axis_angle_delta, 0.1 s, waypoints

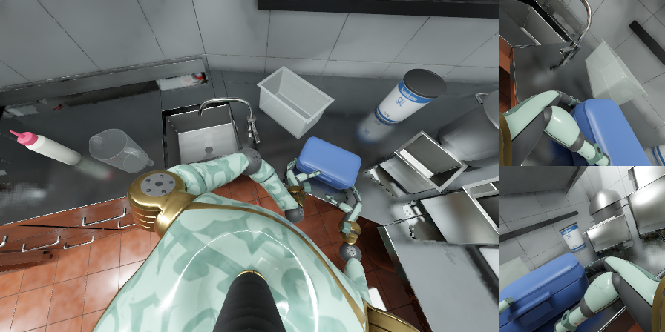R 396 -173 886, 59 75 -30, 79 -61 2, 81, tips 13 -10 103, 18 92 103, 2 89 106. L 415 -30 902, 92 -36 -15, -27 -86 44, 81, tips 13 11 103, 18 -89 104, 3 -93 105. Camera 103 27 1473, 33 20 -92, 52 -86 0

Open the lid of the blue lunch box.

right position: 0.2 -0.9 0.0; rotation: 0.04 0.16 0.99 4.6; gripper: 6.7; thumb: 0.0 0.0 0.0; index: 0.0 -3.4 0.6; middle: 0.2 -1.0 0.1
left position: -0.3 1.0 0.0; rotation: 0.07 -0.34 -0.94 10.5; gripper: 6.6; thumb: 0.0 0.0 0.0; index: -0.4 2.2 0.4; middle: -0.3 2.6 0.2
